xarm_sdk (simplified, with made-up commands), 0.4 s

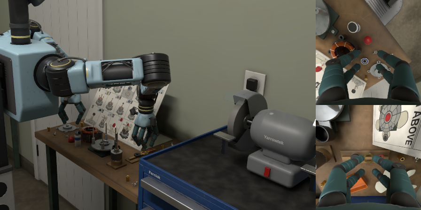R 448 -192 57, 0 0 -100, 100 1 0, 17, tips 19 -17 131, 19 17 131, -19 16 131, -19 -16 131. L 316 138 91, 0 0 -100, -71 71 0, 38, tips 19 27 131, 19 -27 131, -19 -27 131, -19 27 131. Base. Camera -509 -1252 705, 66 68 -32, 73 -68 3
right.set_servo_cartesian([448.1, -191.6, 57.5, -179.9, 0.2, 90.4])
right.set_gripper_position(129)
right.move_thumb(18.6, -16.6, 130.8)
right.move_index(18.6, 16.5, 130.9)
right.move_middle(-18.6, 16.5, 130.9)
right.move_ring(-18.6, -16.5, 130.9)
left.set_servo_cartesian([316.3, 138.0, 90.6, -180.0, 0.1, -134.9])
left.set_gripper_position(290)
left.move_thumb(18.6, 27.1, 131.2)
left.move_index(18.6, -27.2, 131.3)
left.move_middle(-18.6, -27.2, 131.3)
left.move_ring(-18.6, 26.9, 131.2)
base.move(0.0, 0.0, 0.0)

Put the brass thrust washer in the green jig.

right.set_servo_cartesian([449.8, -190.4, 44.6, -180.0, 0.1, 90.4])
right.set_gripper_position(130)
right.move_thumb(18.6, -16.7, 130.2)
right.move_index(18.6, 16.8, 131.7)
right.move_middle(-18.6, 16.8, 131.7)
right.move_ring(-18.6, -16.8, 131.7)
left.set_servo_cartesian([316.4, 138.0, 90.8, -180.0, 0.1, -135.0])
left.set_gripper_position(288)
left.move_thumb(18.6, 26.6, 130.5)
left.move_index(18.6, -26.8, 130.5)
left.move_middle(-18.6, -26.8, 130.6)
left.move_ring(-18.6, 27.0, 130.6)
base.move(0.0, 0.1, 0.0)
